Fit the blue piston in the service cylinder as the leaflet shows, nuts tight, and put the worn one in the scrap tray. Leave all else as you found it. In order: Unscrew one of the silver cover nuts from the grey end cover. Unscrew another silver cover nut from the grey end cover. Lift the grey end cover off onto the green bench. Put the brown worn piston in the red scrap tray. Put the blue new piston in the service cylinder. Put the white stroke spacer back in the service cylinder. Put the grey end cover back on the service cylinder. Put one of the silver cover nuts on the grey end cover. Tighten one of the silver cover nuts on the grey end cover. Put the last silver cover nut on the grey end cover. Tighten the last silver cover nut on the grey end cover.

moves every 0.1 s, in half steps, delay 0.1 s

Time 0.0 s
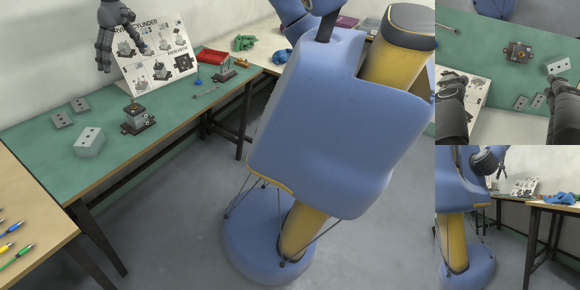C544 R424596458501600500451500413152t500408677i515590678m485590678e517495519

R502498498
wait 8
R500498496t500501500i500499500m500499500
R501500492500498500500t500509500i500491500m500491500
R503504490500494502500t500512500i500488500m500488500
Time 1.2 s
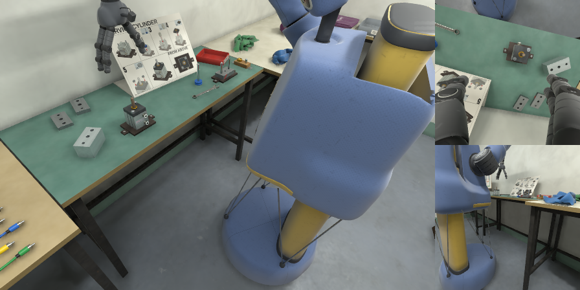C544 R424596458501600500451500413152t500408677i515590678m485590678e517495519

R504508485500490502500t500511499i500489499m500489499
R504508483500488500500t500508499i500490499m500490499
R504510479500482500500t500507500i500489500m500489500
R505514475500478500500t500506500i500488500m500488500
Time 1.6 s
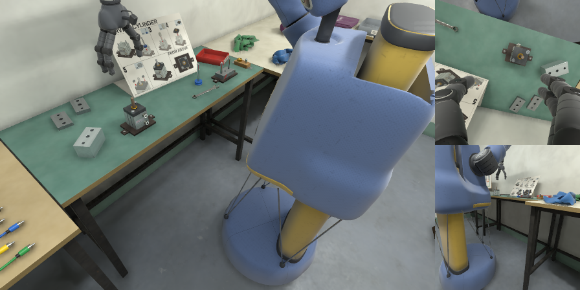C544 R424597456500600500457500410131t500422676i515576678m485576678e516495519

R507516473500472500500t500506500i500488500m500488500
R507518471500466500500t500507500i500488500m500488500
R505518473500464500500t500508500i500488500m500488500
R505516473500464500500t500508500i500488500m500488500e496496482
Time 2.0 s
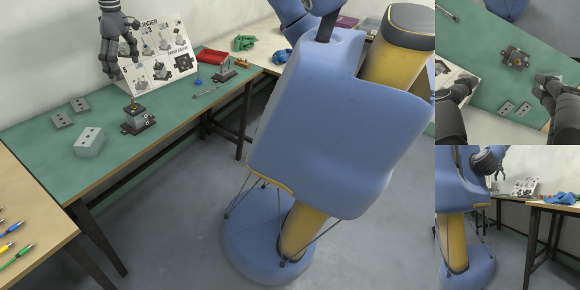C544 R425601451500600500477500403109t500430677i515561678m485561678e515495517

R505514475500466502500t500509500i500488499m500488499
R505514475500466502500t500509500i500488493m500488493
R505516475500464500500t500510500i500488488m500488488
R505514475500464500500t500510500i500487484m500487484
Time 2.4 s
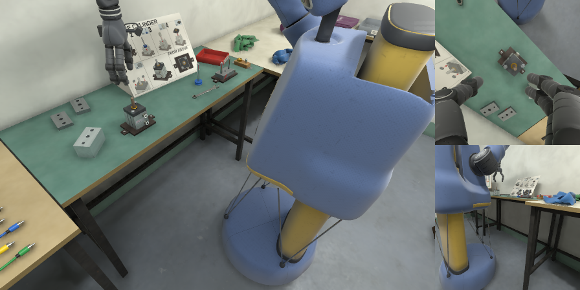C544 R426605446500600500505500400083t500440677i515546676m485546676e514494513

R507514475500466500500t500510498i500489488m500489488
R507514473500464500500t500512491i500490494m500490494
R505516473500466500500t500512486i500491498m500491498e498498478
R505518473500466500500t500512485i500495500m500495500
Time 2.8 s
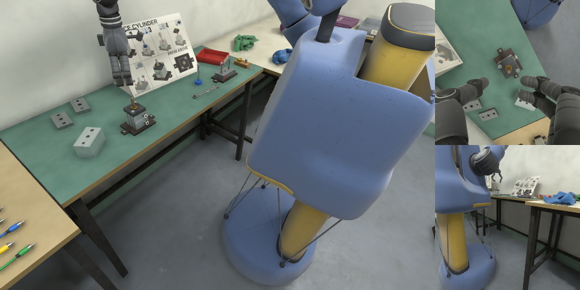C544 R427609440500600500532500405055t500454674i515531660m485531660e513494509

R507516473500470502500t500511490i500495500m500495500
R507514475500476502500t500508495
R506512479500480500500t500506499i500497500m500497500
R504510483500484500500t500505500
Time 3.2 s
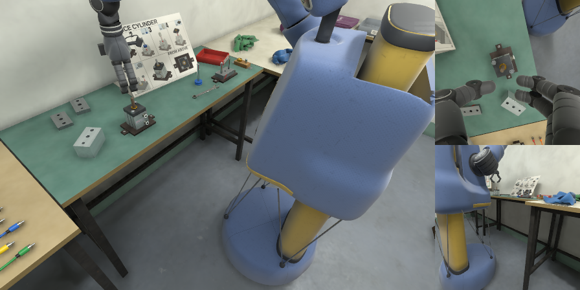C544 R428613435500600500553500415033t500468659i515524660m485524660e513493504

R503508488500490500500t500506500
R503504490500494500500t500505499i500498499m500498499
Rt500503500i500499500m500499500
Rt500502499i500498499m500498499
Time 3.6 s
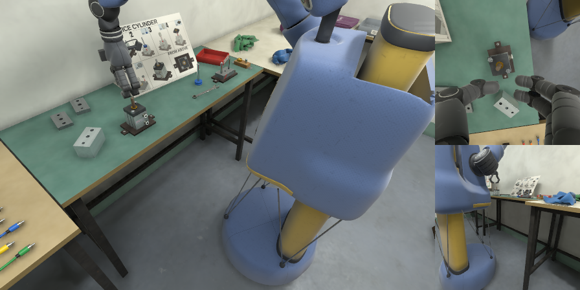C544 R429615432500600501560500420025t500475659i515522660m485522660e512494502

R502498498t500501500i500501500m500501500
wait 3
R502498498
hold
R502496496
hold
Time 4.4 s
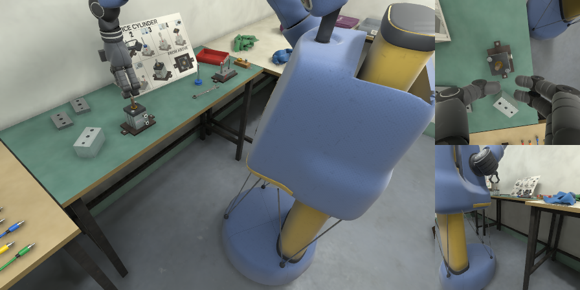C544 R429615432500600500560500420024t500476658i515523660m485523660e512494502

R502498498
hold
R502504500500498500500
R502516498500496500500
R500530498500490500500
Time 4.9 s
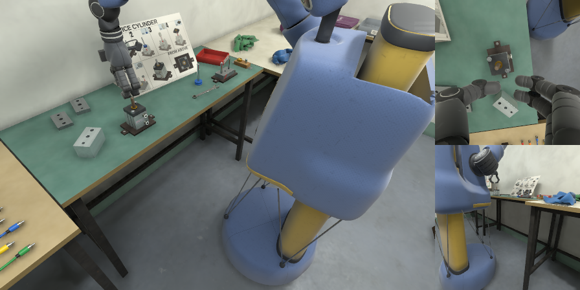C544 R429615432500600500561500421024t500476658i515523660m485523660e512494502

R500544498500482500500
R502552496500480500500e480518500
R502552496500482500500e480518498
R502548498500488502500e480522502
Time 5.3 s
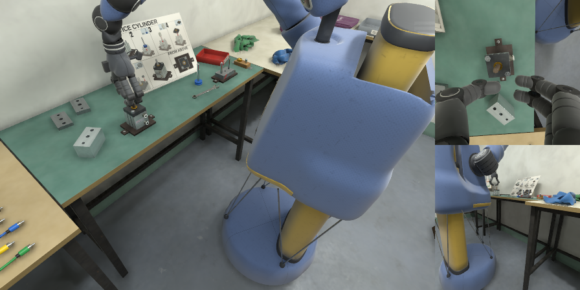C544 R429625432501600500570500428024t500476658i515523660m485523660e508497502

R502542500e481522506
R502534500e482520504
R500526498e484518504
R500522498e486516504
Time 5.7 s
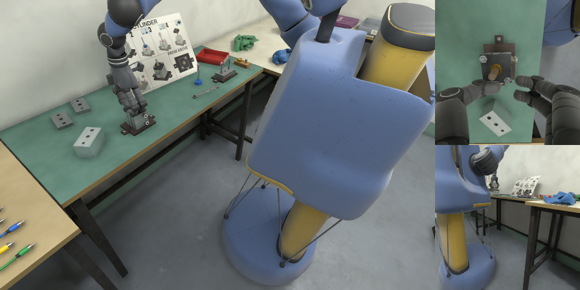C544 R429635432500600500573500432024t500476658i515523660m485523660e504501502

R502516500e488512503
R502508500e492508503
Rt500499502e494508501
hold
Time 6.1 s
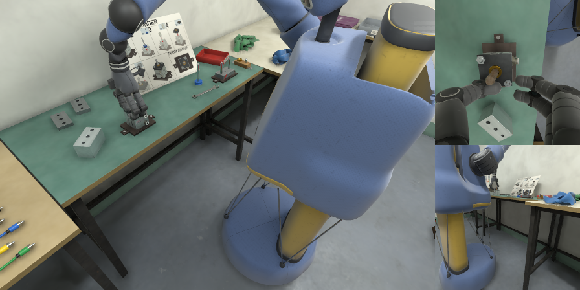C544 R429638432499600500573501432023t500477657i515523660m485523660e503503503

Rt500498503
R502506498
R502502498
R502492496t500497504
R500490496t500503502i500495500m500495500
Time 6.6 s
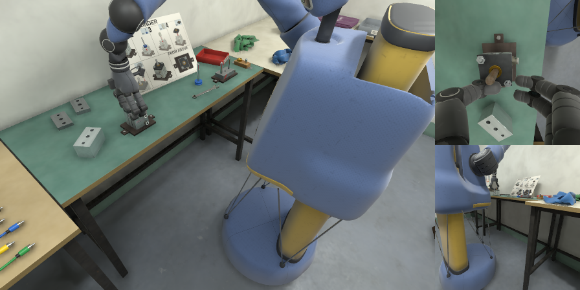C544 R429637432499600500573501432023t500477658i515523660m485523660e503503502

R500494498t500505500
hold
Rt500502498i500499499m500499499
Rt500507496i500495498m500495498
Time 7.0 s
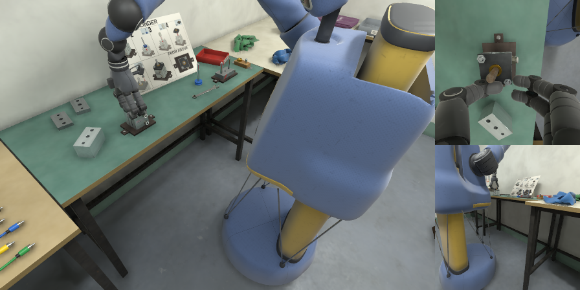C544 R429637431500600500573500432015t500481659i515518660m485518660e503502502

Rt500500499i500499500m500499500
Rt500504498i500495499m500495499
Rt500499501i500500501m500500501
Rt500505498i500496498m500496498
Rt500511495i500491496m500492496
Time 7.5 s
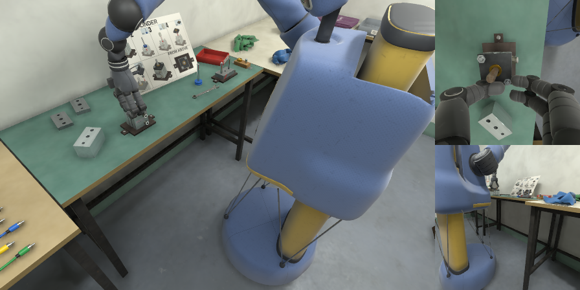C544 R429637431500600500573500432008t500484657i515515659m485514659e503502502

Rt500517490i500486493m500486493
Rm500489495
Rt500517490i500483492m500492497
Rt500517490i500482491
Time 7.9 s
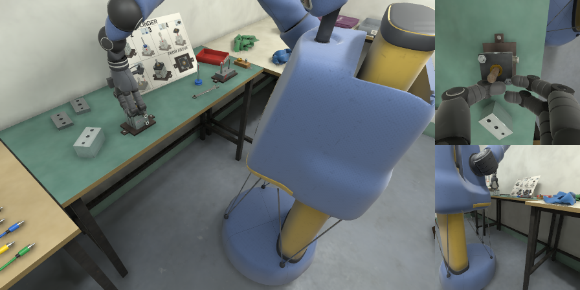C544 R428637432500600500573500432001t500486657i515516660m485503653e503502502

Rt500518489i500481490m500497500
Ri500480490m500497500
Rt500518488i500479489m500496499
R506502495500482500500
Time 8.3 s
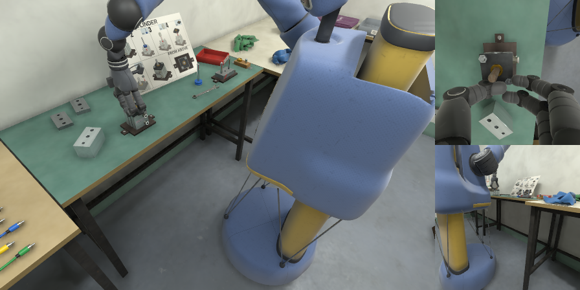C544 R428636432500600500573500432000t500487658i515516661m485501654e503502503

R508502495500450500500
R507502493500428500500e513478472
R509502493502422500500t500519488i500478488m500496498e516476466
R510502495502420500500e517478468
